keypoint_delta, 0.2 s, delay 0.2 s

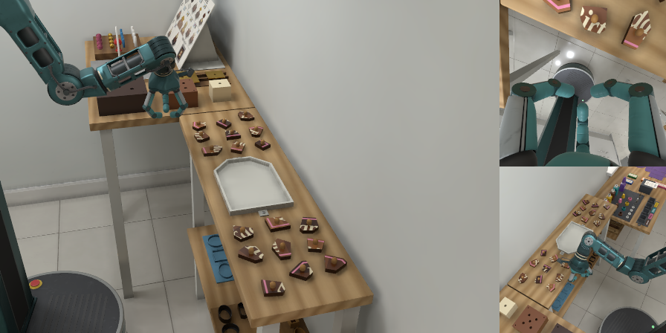R -234 751 1437, 0 100 0, 13 0 -99, 28, tips 0 -23 137, 19 11 137, -19 11 137. Base. Camera 856, 1 54 84, 100 -3 0

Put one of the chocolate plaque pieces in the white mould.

R500500500500500495499500504t500500500i500500500m500500500 B552500510
